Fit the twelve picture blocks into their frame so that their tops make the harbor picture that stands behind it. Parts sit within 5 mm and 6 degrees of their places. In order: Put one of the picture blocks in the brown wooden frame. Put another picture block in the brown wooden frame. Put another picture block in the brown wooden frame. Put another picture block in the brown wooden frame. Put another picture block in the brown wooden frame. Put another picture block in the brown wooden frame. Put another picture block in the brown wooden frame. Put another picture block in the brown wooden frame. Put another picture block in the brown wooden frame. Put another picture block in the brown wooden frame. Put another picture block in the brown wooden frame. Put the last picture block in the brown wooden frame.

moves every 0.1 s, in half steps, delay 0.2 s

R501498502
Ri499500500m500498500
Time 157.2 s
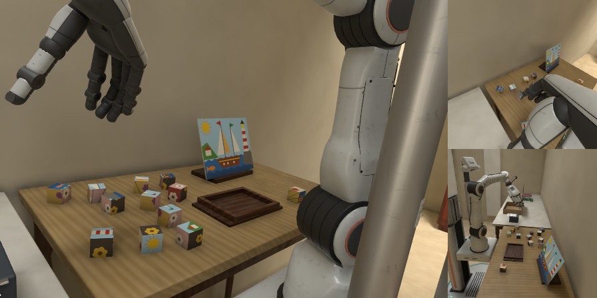C512 R438513376458591498526514596136t521485675i530648677m506649678r482650673l460647646e556467380

Ri497500500m500473498r500485502l500497502
Ri494500500m501437479r501441491l502469509
Ri493500499m502425446r502417458l509424494
Rm503448440r503433425l510416454
Rm502480460r502472437l506449436
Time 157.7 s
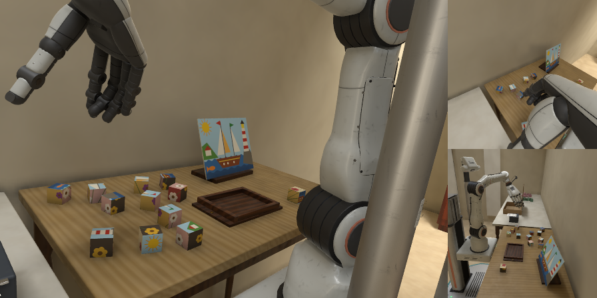C512 R438513376458591498526514596116t521484675i525648677m506597664r483604669l462623654e556467380

Rr501496469l501488453
Rm500499491r501500493l500502480
Rr500500497l501500495
Rr500500498l501500497 B497503500
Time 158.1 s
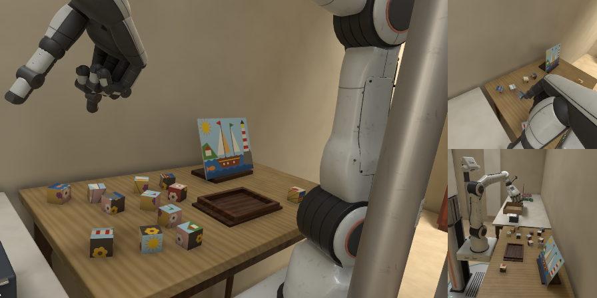C512 R438513376458591498526514596097t521484675i522643678m509562611r485557596l469554590e556467380

Rl501501498 B489511500
B477521500
B467530500
B461536500
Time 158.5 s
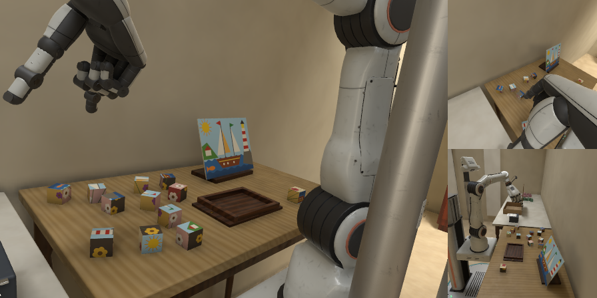C512 R438513374458591498526514596096t521484675i522643678m509562606r486557594l470555586e556467377

B458539500
B458539500
B462535500
B469529500
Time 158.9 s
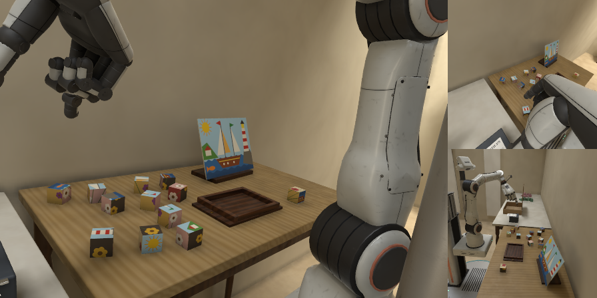C512 R438513352458591498526514596096t521484675i522643678m509562606r486557594l470555585e557467355

B479520500
B489510500
hold
hold
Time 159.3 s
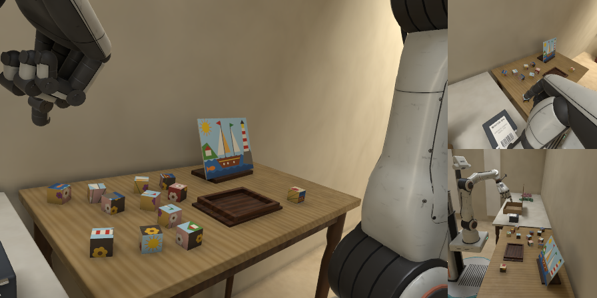C512 R438513331458591499526513596096t521484675i522643678m509562606r486557594l470555585e557467335

hold
hold
hold
hold
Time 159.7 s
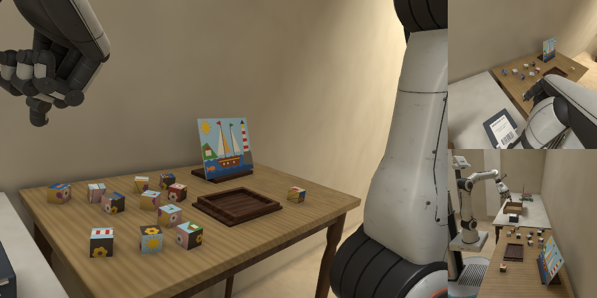C512 R438513332458591499526514596096t521484675i522643678m509562606r486557594l470555585e557467336

R508504509501504502500t500501500i500501500
R517512517501510502500t500506501i500495500
R528526531503518503500t500511501i500490500
R539538546507524505500t500515501i500488500
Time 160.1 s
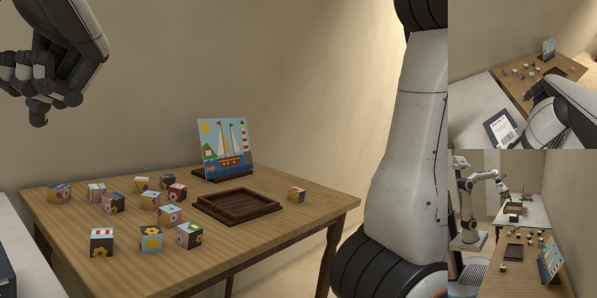C512 R439514333457590500528513595095t522485675i522643678m509562606r486557594l470555585e558467336

R549550558509530505500t500513501i500489500
R553556563509534505500t500512500i500488500
R554560564509538505500t500512500i500489500
R554562564511538504500t500510500i500489500
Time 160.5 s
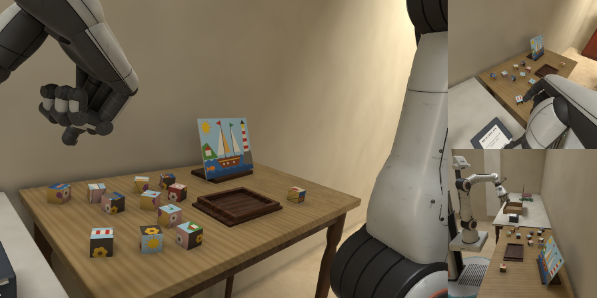C512 R448523344455588512545511589070t522502677i522627678m509562606r486557594l470555585e564467338

R554566564510536502500t500510500i500489500
R551570564511536501500t500510500i500490500
R550572562510536500500t500510500i500495500
R549574561510534500500t500502500i500495500m500500499l500500499
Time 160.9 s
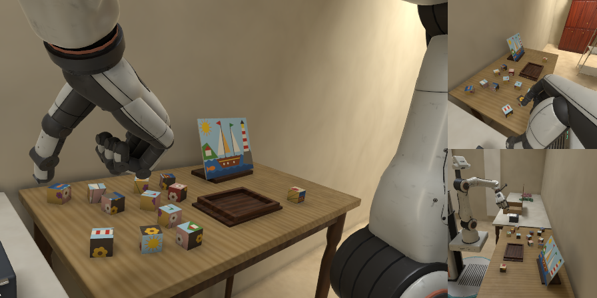C512 R459537358457585530567507574049t522516677i522612678m509562606r486557594l470555585e566467338

R549576561510532500500t500513498i501483497m500500496r500501497l500500497
R548574559510532500500t499502500i499500500m500501500r500501500l500500499
R543568553510530500500m500500501r500500501l500500501
R538560547509526498500t500496501m500500502
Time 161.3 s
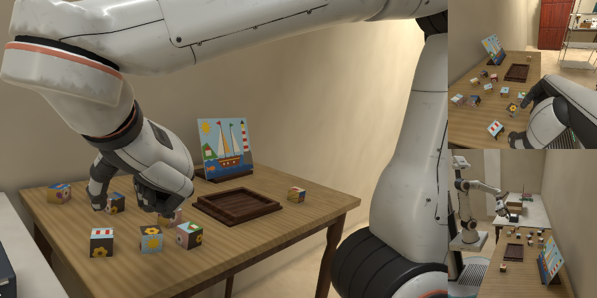C512 R470553372466582547583503556031t522528676i522599677m509562603r486557592l470555583e561467337

R528544534506520498500
R518528522502512499500
R509512511500506500500l501500500
hold
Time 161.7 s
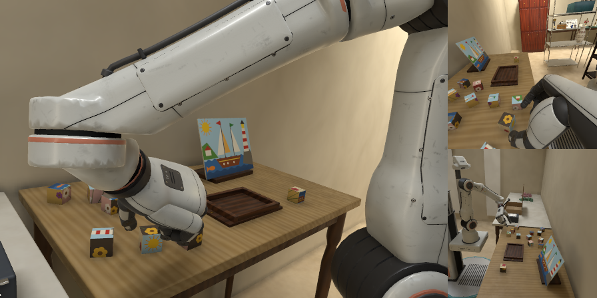C512 R477565382475579556591500541038t521525677i521608678m509562605r486557594l469555585e554467336

R502500499
hold
hold
R501498502
R504496505498502501500
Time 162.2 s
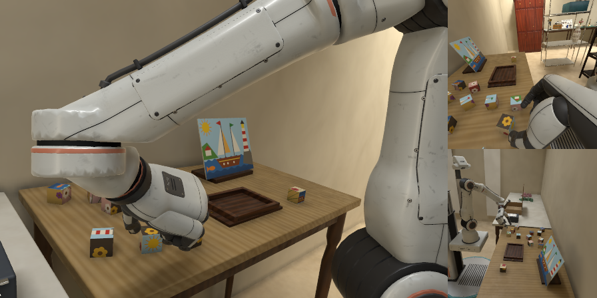C512 R478566382476579557592500539039t521524677i521608678m509562605r486557594l470555585e554467336

R507494512497508503500
R512494521494516505500
R515496529492522506500
R519496533491528508500
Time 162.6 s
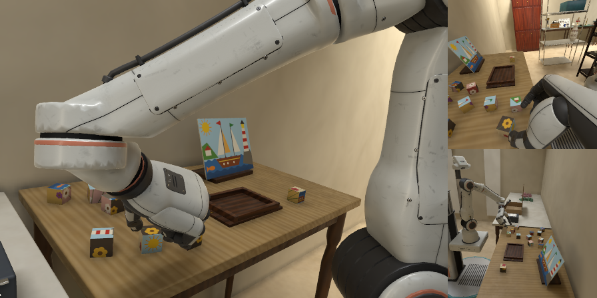C512 R479566384477579556594502535039t521524677i521608678m509562605r486557594l470555585e554467336

R522494536489530509500
R523492538489532509500
R524494540489532509500
R524494540490532510500
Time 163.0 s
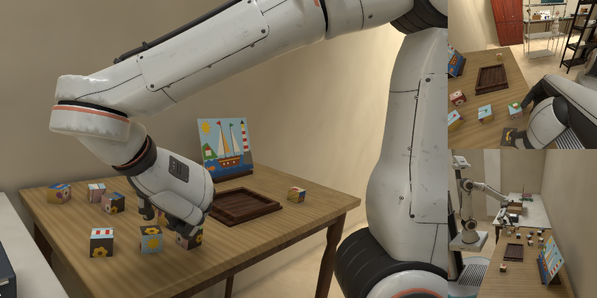C512 R484565392485583554599511512039t521524677i521608678m509562605r486557594l470555585e554467337

R524494540490532510500
R525494541490532510500
R525494541490532510500
R524494540490532510500
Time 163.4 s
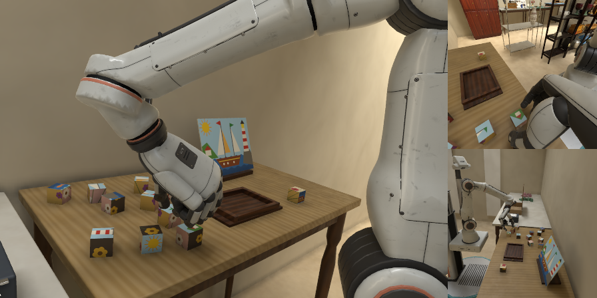C512 R489564399490586550598518489039t521524677i521608678m509562605r486557594l470555585e553467338

R525492541492532512500
R525494541492532512500
R527494540492532512500
R525494541492532512500
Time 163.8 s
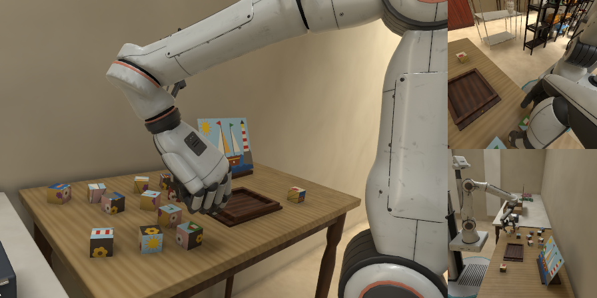C512 R495563409495589545589525461039t521524677i521608678m509562605r486557594l470555585e552467341

R528492541493532513500
R528494541493530513500
R528494541493530513500
R528494544493530513500
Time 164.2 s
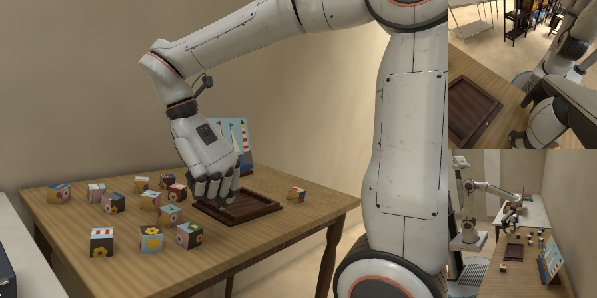C512 R501562418496591540574530440039t521524677i521608678m509562605r486557594l470555585e551468344

R529494543493530513500
R529496543494530515500
R531496545496530514500
R531494545496528514500
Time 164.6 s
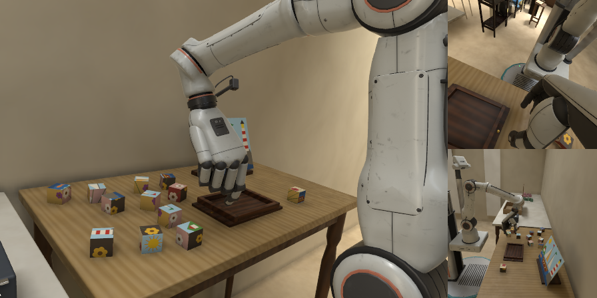C512 R507561427495593536554532423039t521524677i521608678m509562605r486557594l470555585e550468349

R531496545494528515500
R532498546494530515500
R532498546495530517500
R532498546495528517500
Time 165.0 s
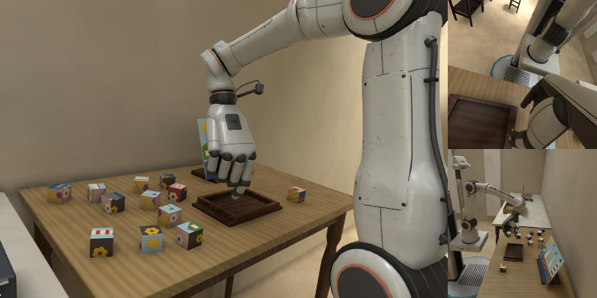C512 R513560437492594532532533411039t521524677i521608678m509562605r486557594l470555585e550469355

R534498545495528517500
R535500546497528518500
R534500549497528518500
R536500551497526518500
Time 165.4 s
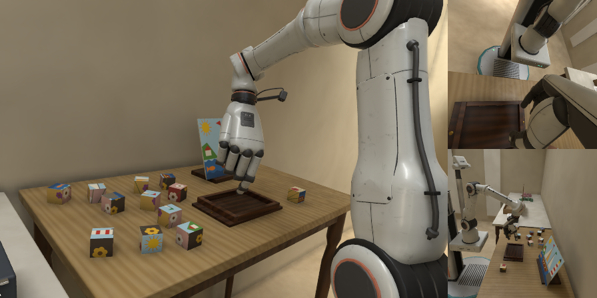C512 R519560445488595530510532406039t521524677i521608678m509562605r486557594l470555585e551471360

R537500550497526518500
R537500550498528520500
R537502550498526520500
R537504550499524518500
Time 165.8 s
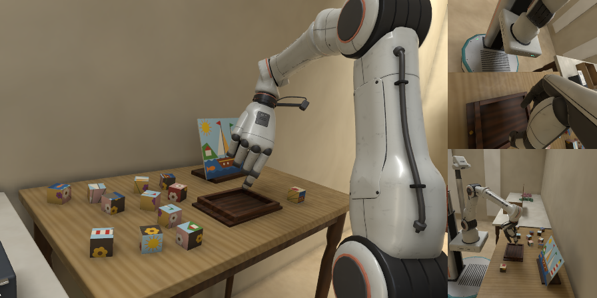C512 R527560458480593530483527405039t521524677i521608678m509562605r486557594l470555585e555474370

R537504552501524520500
R536502551501524520500
R537504550501524520500
R537504550501522520500
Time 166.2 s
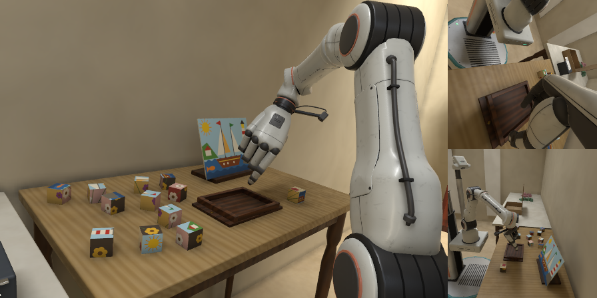C512 R535561470472590533462521410039t521524677i521608678m509562605r486557594l470555585e560477378

R537504550501522520500
R537504550502520522500
R536504548503520520500
R537504550503520520500
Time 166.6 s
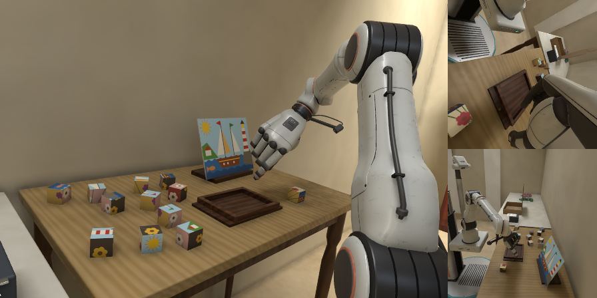C512 R541562479466587536447514416039t521524677i521608678m509562605r486557594l470555585e564481384

R536502548503520520500
R535502546505518519500
R529502543507516518500
R524502537504512515500
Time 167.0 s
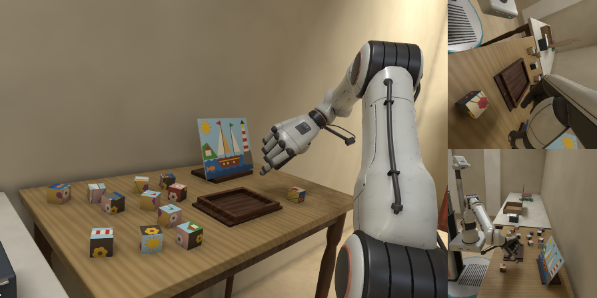C512 R549563491458580542434505425039t521524677i521608678m509562605r486557594l470555585e571487392

R518502526503508510500
R508500514505506506500
R504498505
hold
